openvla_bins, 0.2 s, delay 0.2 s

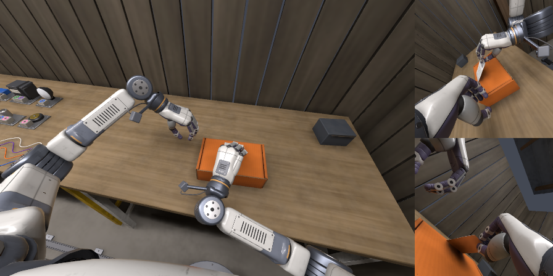R 91 39 562, 48 -24 84, 6 -95 -31, 0, tips 16 34 123, 21 45 124, 4 46 125, -13 47 122, -28 49 109. L -84 -6 603, 8 66 74, -99 -2 13, 22, tips 16 -30 123, 21 -66 125, 4 -68 125, -13 -69 122, -28 -71 109. Base. Camera 590, 0 -67 -74

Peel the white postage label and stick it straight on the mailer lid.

127 137 131 128 128 128 0 128 129 128 128 128 128 128 128 128 128 128 128 128 128 128 141 129 131 129 126 133 74 128 128 128 128 128 128 128 128 128 128 128 128 128 128 128 128 128 128
